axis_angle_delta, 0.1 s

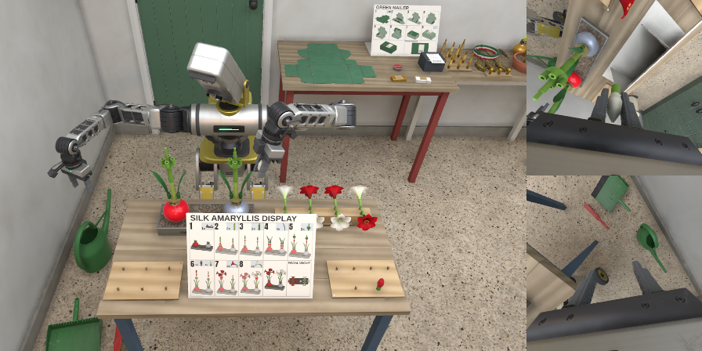R 191 -585 89, 0 0 -100, -45 -89 0, 64. L 415 107 380, 11 -28 -95, 94 35 1, 21. Base. Camera 1368 65 1254, -73 4 -68, 3 100 3

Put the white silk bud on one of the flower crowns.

right position: 0.0 0.0 0.0
left position: -4.5 -4.4 2.1; rotation: 0.00 0.00 -1.00 7.5; gripper: 0.0
base: 0.0 0.0 0.0
